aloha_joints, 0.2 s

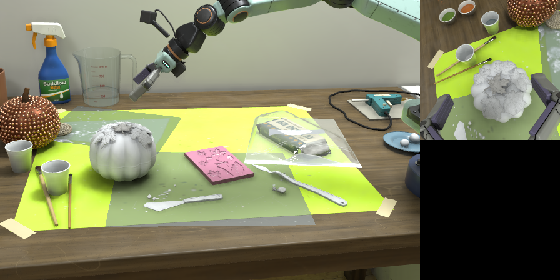R joints -57 66 53 57 32 10 138, 140 642 188, 9 72 -69, 99 -13 0, 92. Camera -821 682 524, 89 -18 -42, -18 -98 4
[-0.996, 1.150, 0.922, 0.996, 0.562, 0.173, 2.406, 1.00]

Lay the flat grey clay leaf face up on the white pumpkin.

[-0.897, 1.047, 0.980, 1.203, 0.581, 0.124, 2.466, 1.00]
